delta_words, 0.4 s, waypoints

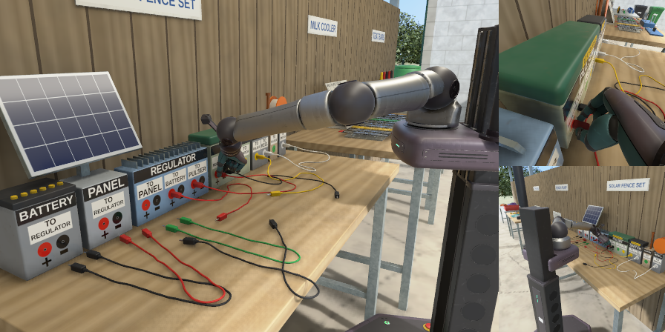R -95 366 1216, -44 85 28, 53 0 85, 0, tips 10 37 123, 16 59 125, 7 45 62, -10 43 56, -22 42 51. Base. Camera 425, 0 27 96, 100 0 0

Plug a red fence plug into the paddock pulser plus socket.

R right 5 up 1 near 4 ccw 1 open 6t501495500i500504500m500500500r500500500l501499500 B500500500
